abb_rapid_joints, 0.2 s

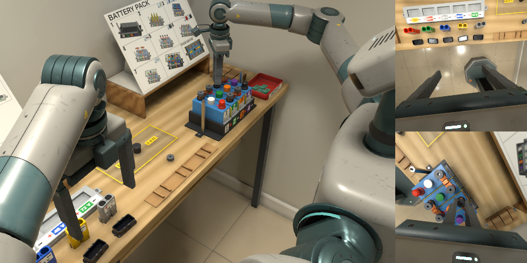R joints 102 59 -96 86 -84 94 166, 630 -465 133, 0 1 -100, 66 -75 0, 23. L joints 124 56 -92 119 -60 103 -113, 451 287 292, 0 0 -100, 0 -100 0, 128. Torso joints 617. Base. Camera 81 565 803, 41 -67 -62, -85 -53 0
T_ROB_R: MoveAbsJ [102.5,59.2,-96.5,86.4,-83.7,94.3,165.7], vmax, fine, tool0;
T_ROB_R: g_MoveTo 22.9;
T_ROB_L: MoveAbsJ [124.2,55.7,-92.3,119.5,-60.1,102.5,-113.2], vmax, fine, tool0;
T_ROB_L: g_MoveTo 128.0;
Set_torso [617.4];
Set_base [0.0,0.0,0.0];

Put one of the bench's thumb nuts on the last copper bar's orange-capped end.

T_ROB_R: MoveAbsJ [102.5,59.1,-96.4,86.3,-83.7,94.3,164.2], vmax, fine, tool0;
T_ROB_R: g_MoveTo 32.9;
Set_base [0.0,-0.2,0.0];
